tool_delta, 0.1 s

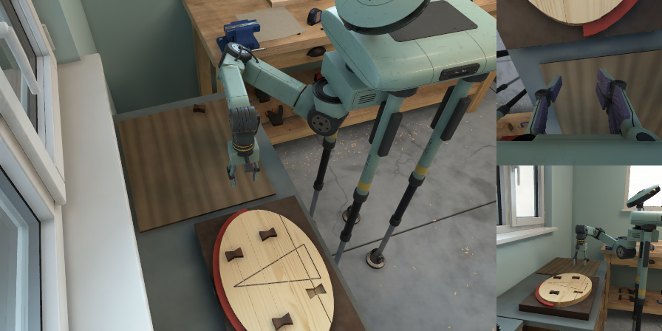R -8 984 796, 1 100 -1, -98 1 -22, 60. Base. Camera 1097, 0 76 65, 100 -1 0

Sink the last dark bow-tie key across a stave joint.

R439512499500499505500 B500500500
